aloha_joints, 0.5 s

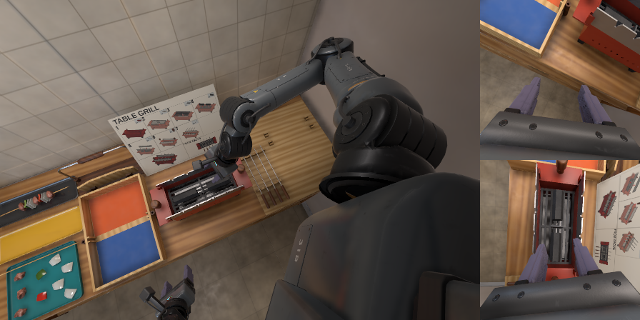R joints 19 65 -46 134 -61 -41 -110, 349 -220 257, 35 22 -91, 83 -52 20, 46. L joints 54 55 -108 126 -18 -46 -86, 323 122 180, 37 -33 -87, -50 -86 11, 67. Torso joints 785. Base. Head -69 69. Camera 180 -52 932, 13 -34 -93, -93 -36 0
[0.947, 0.953, -1.886, 2.197, -0.306, -0.810, -1.507, 0.71, 0.331, 1.133, -0.794, 2.339, -1.059, -0.720, -1.927, 0.49, 0.785, 0.000, 0.000, 0.000, -1.200, 1.200]

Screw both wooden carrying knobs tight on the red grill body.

[1.018, 0.571, -1.634, 1.890, -1.002, -0.710, -0.675, 0.49, 0.369, 1.140, -0.866, 2.242, -1.279, -0.631, -2.040, 0.49, 0.785, 0.000, 0.000, 0.000, -1.200, 1.200]
